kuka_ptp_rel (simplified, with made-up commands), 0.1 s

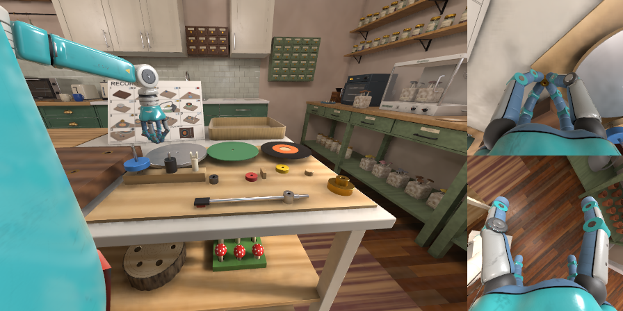R joints 38 78 -14 128 -110 99 -11, 437 -390 215, 47 -12 -87, -47 -87 -14, 126, tips 0 -73 123, 72 0 123, 0 72 123, -72 0 123. L joints -9 92 -2 84 -88 75 -44, 321 676 52, 4 4 -100, 81 -59 1, 9, tips 0 11 123, 12 0 123, 0 -11 123, -10 0 123. Torso joints 422. Base. Head 47 23. Camera 140 67 230, 63 67 -39, 73 -69 0

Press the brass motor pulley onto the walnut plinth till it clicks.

R: PTP_REL {A1 0.27, A2 -0.02, A3 -0.01, A4 0.00, A5 0.12, A6 0.20, A7 0.05}
L: PTP_REL {A1 -7.76, A2 0.24, A3 8.34, A4 3.15, A5 -3.08, A6 -1.74, A7 2.63}
L: GRIP(0.0)
SET_torso({t1 -1.0})
